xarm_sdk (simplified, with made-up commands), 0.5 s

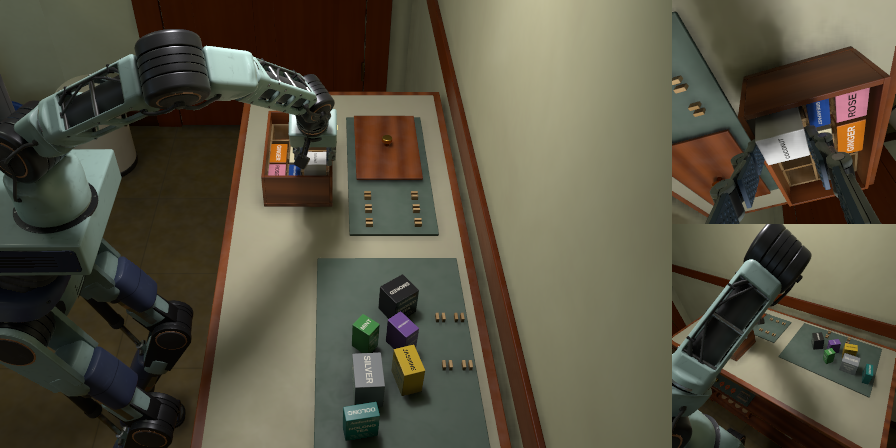R 504 260 125, 1 47 -88, -100 1 0, 48. Base. Camera 528 -906 1077, 1 71 -71, 100 -1 1
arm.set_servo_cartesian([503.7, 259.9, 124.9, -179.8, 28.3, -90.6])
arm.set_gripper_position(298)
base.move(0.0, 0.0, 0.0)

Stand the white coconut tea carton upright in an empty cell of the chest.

arm.set_servo_cartesian([503.7, 259.8, 117.9, -179.7, 28.4, -90.6])
arm.set_gripper_position(232)
base.move(-0.2, 0.1, 0.0)
